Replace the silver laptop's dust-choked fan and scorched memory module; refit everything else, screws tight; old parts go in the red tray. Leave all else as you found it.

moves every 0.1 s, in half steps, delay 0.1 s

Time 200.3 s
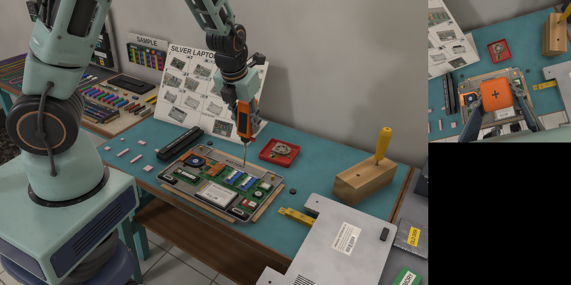C536 R523629451522594528582498443041e469499387

R608484481
R608484481
R606482482
R606482482
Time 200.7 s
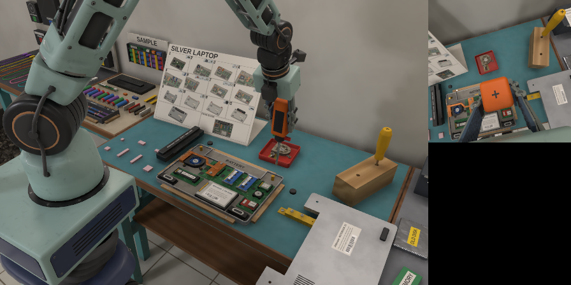C536 R546626447521594528582498443041e481505380

R606484482
R605486481
R603486482500502497500
R588488485500506497500
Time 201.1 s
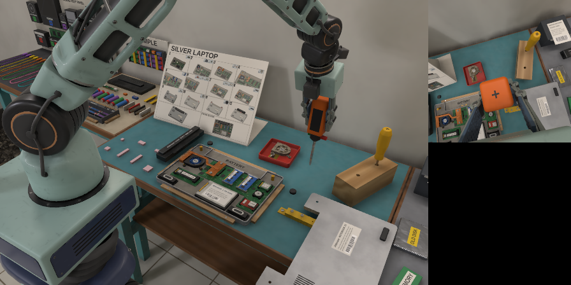C536 R569622443521594528582499443041e492515377

R577492486500514497500e531536505
R572498487500524497500
R577500486500532497500
R575502488499536498500
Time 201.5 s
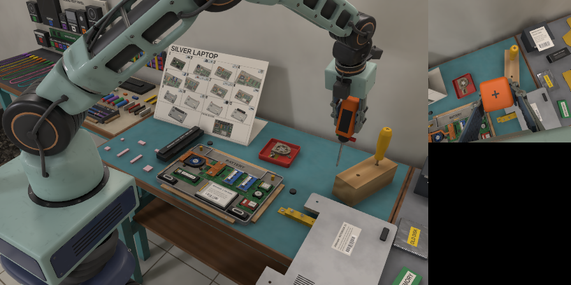C536 R585621441524593526576498435041e500523379

R571502488499532498500
R549500492500522497500
R530500493500514497500
R512498499502508499500
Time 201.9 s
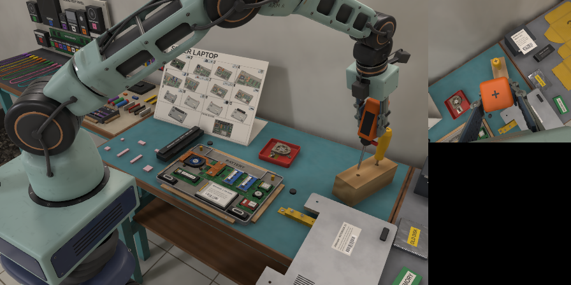C536 R600622438530593519558498419041e505531385

R503498500500502500500
hold
hold
hold
R496508498502500499500
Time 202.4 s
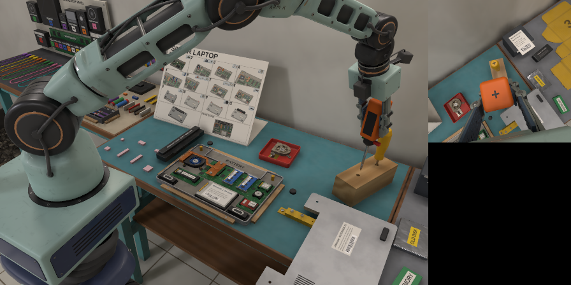C536 R601622438531593519557498418041e505532386

R493522500503502498500
R494528499
R497530500
R499538498
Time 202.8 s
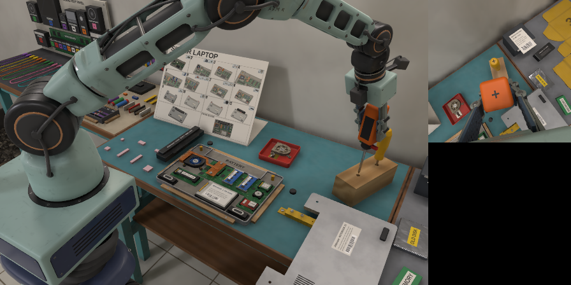C536 R600626438532593520556499417041e505532386

R497550500
R497554500
R497554500
R497538500
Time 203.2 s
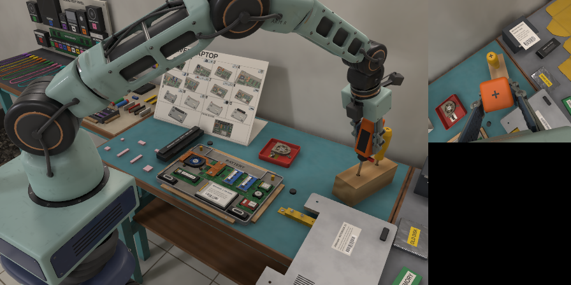C536 R600637438532593520556499417041e507536387

R497522500
R499508498
hold
hold
